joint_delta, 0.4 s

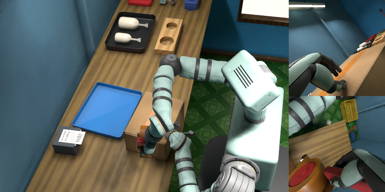R joints 96 20 -73 104 108 -114 32, 382 50 352, 50 -55 -66, 0 77 -64, 17, tips 5 24 104, 16 53 104, 3 54 105. L joints 24 -2 -59 88 -15 -39 65, 385 -207 164, 36 -51 -78, -67 45 -60, 19, tips 12 -24 103, 18 -56 105, 3 -55 106. Torso joints 339. Base. Camera 67 881 1585, 23 -64 -73, -96 -29 -5

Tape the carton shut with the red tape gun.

R490556524498513493440485t508527490i501482492m501490497 L504504502517521482492524t492522501i500498500m500498500 B500500500
